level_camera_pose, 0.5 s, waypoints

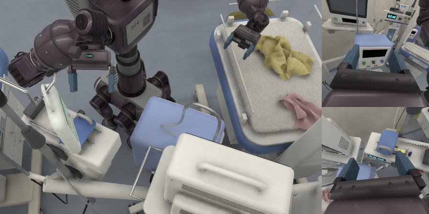R -182 702 442, -1 61 -79, -100 1 2, 94. L 300 893 741, -60 0 -80, -80 0 60, 75. Camera 1507, 1 88 48, 100 -1 0
R455675361499561421400501502094 L575723435440500420420500560075

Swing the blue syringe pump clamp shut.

done
